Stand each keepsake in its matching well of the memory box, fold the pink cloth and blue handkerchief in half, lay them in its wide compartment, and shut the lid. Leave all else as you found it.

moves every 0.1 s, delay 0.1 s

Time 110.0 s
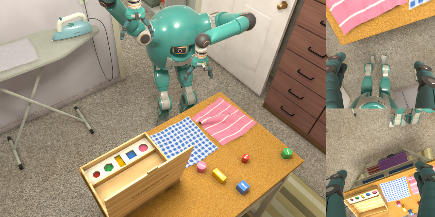C548 R465686541499600500597501526126t500425646i512574647m488574647e425664592 L543743530500600500403500474126t500575645i512426647m488426647e605686572

hold
R497503501500497500500
R493509502500492500500
R488514503500487501500
R485517504499484501500
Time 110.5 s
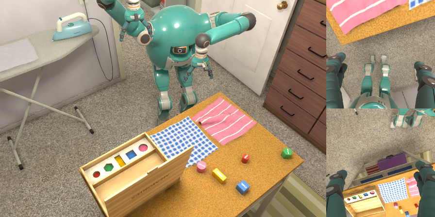C548 R463688541499600500594501534126t500425646i512574647m488574647e422665592 L543743530500600500403500474126t500575645i512426647m488426647e605686572

R484518504499483501500
R484519504500483501500e477520497
R484519505500482501500e479519500
R484519505499482501500e480519502
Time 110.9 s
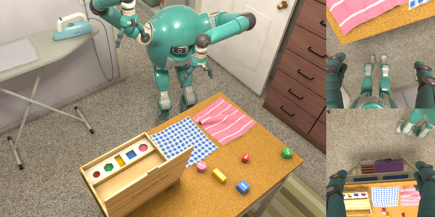C548 R456696543498600498582502557126t500425646i512574647m488574647e412673590 L543743530500600500403500474126t500575645i512426647m488426647e605686572

R484519504499483501500e481519503
R484519504500483501500e482519503
R484519504500483501500e483519504
R485519504499483501500e484520506
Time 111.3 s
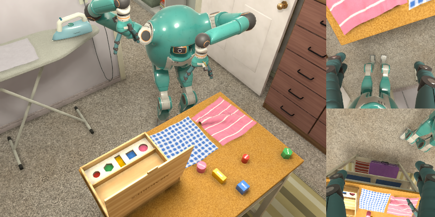C548 R449705545498600497564504577126t500425646i512574647m488574647e403682591 L543743530500600500403500474126t500575645i512426647m488426647e605685572

R485519505499483500500e486518509
R485519505499482501500e488514514
R485519504499482501500e490510520
R485520504499483500500e493507524
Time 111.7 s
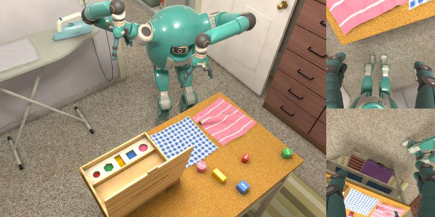C548 R442713547498600494540506591126t500425646i512574647m488574647e397690595 L543743530500600500403500474126t500575645i512426647m488426647e605686572

R484520505499483500500
R484520505499483500500
R485520504499482501500
R485520504499482501500
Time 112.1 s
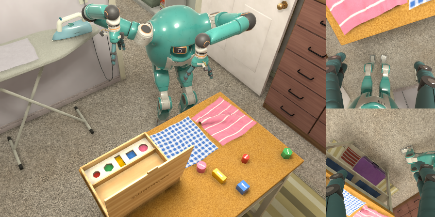C548 R436722549500600493515507599126t500425646i512574647m488574647e394693607 L543743530500600500403500474126t500575645i512426647m488426647e605686572

R485520504499482500500
R485520504499483500500
R486519504499483501500
R486519504498483501500
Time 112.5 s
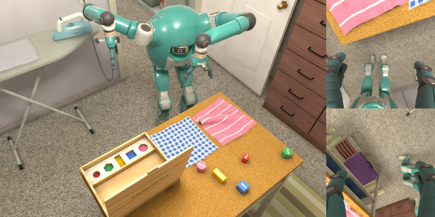C548 R429731551501600492488509599126t500425646i512574647m488574647e393696616 L543743530500600500403500474126t500575645i512426647m488426647e605686572

R488517504499485500500
R491513503499488500500
R494508501499493500500
hold
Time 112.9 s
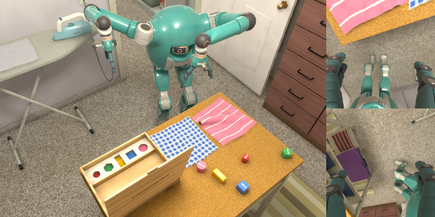C548 R424738552503599490468510594126t500425646i512574647m488574647e393700623 L543743530500600500403500474126t500575645i512426647m488426647e605686572

Re498503498
hold
hold
hold
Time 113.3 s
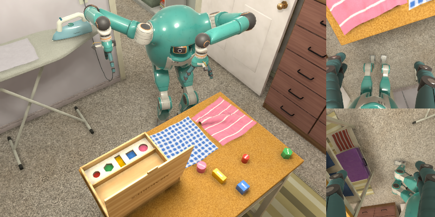C548 R424738552503599490467510594126t500425646i512574647m488574647e392701623 L543743530500600500403500474126t500575645i512426647m488426647e605685572

B501499500
B504496500
B509493499
B514489499
B518485499
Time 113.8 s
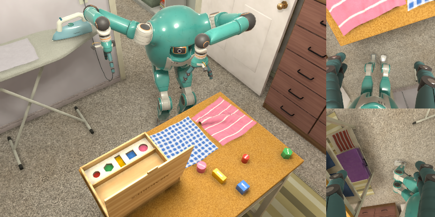C548 R423738551503599490468511594126t500425646i512574647m488574647e391701621 L542743528500600500403500474126t500575645i512426647m488426647e604685570

B522481499
B526478499
B529475498
B532473498
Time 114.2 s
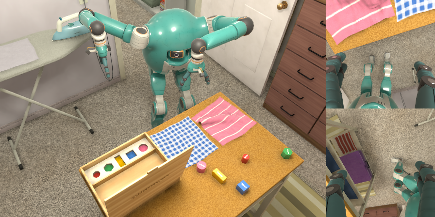C548 R417738539503599490468510594126t500425646i512574647m488574647e386701610 L536743517500600500403500475126t500575645i512426647m488426647e599685559

B536470498
B538468498
B540466498
B542465498
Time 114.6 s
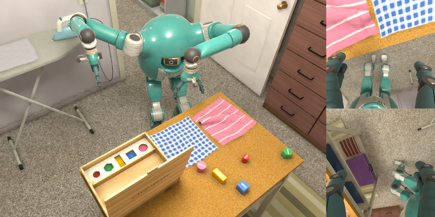C548 R408738522503599490469510594126t500425646i512574647m488574647e377701593 L527743498500600500403500475126t500575645i512426647m488426647e589685540

B544463497
B544462497
B545462497
B545462498
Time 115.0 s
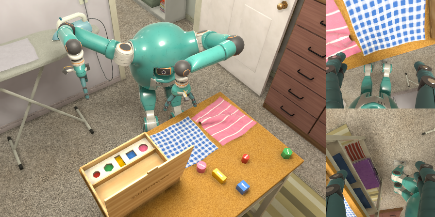C548 R397738500503599490469510595126t500425646i512574647m488574647e366701571 L515743475500600500403500476126t500575645i512426647m488426647e578685516

B544463498
B543464497
B543464497
B541465498
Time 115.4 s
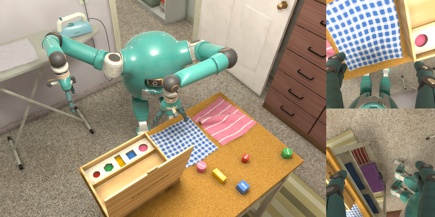C548 R385738477503599490470510595126t500425646i512574647m488574647e355701549 L503743452500600500403500477126t500575645i512426647m488426647e566685493

B539467498
B536469498
B534471498
B531474498
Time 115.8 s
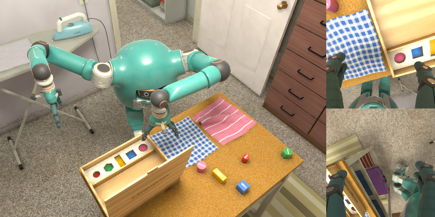C548 R374738457503599490471510595126t500425646i512574647m488574647e344701530 L492743431500600500403500478126t500575645i512426647m488426647e555685472

B527477498
B523481499
B519484499
B515487499
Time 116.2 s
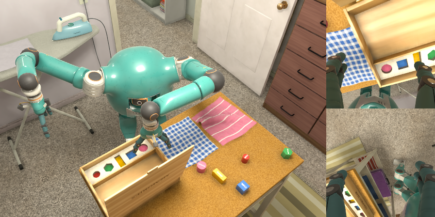C548 R366738443503599490471510595126t500425646i512574647m488574647e337701516 L484744416500600501402500478126t500575645i512426647m488426647e547685457

B511491499
B507495500
hold
hold
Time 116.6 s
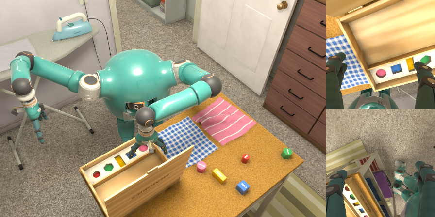C548 R362738437503599490471510595126t500425646i512574647m488574647e334701510 L480744410500600501402500478126t500575645i512426647m488426647e544685451

hold
hold
hold
L513500505t500495500i500505500m500505500
